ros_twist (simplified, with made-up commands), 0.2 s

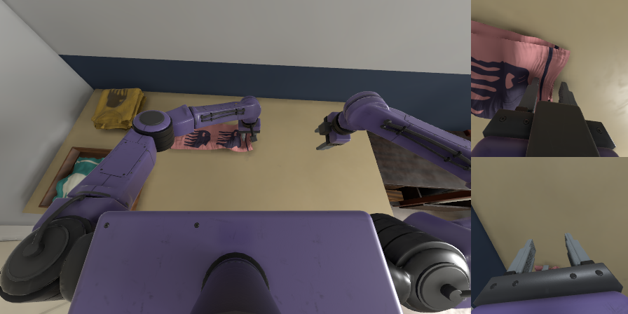R 413 -322 972, 20 -1 -98, -98 3 -20, 60. L 515 -67 816, -1 -6 -100, -3 -100 6, 42. Base. Head 0 66. Camera 108 1 1486, 41 0 -91, 0 -100 0

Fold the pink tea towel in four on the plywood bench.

right_twist: {linear: {x: 0.000, y: 0.000, z: 0.000}, angular: {x: 0.00, y: 0.00, z: 0.00}}
right_gripper: {position: 0.060}
left_twist: {linear: {x: -0.003, y: -0.008, z: 0.003}, angular: {x: 0.00, y: 0.00, z: 0.00}}
left_gripper: {position: 0.042}
cmd_vel: {linear: {x: 0.000, y: 0.000}, angular: {z: 0.00}}
head: {pan: 0.00, tilt: 0.00}
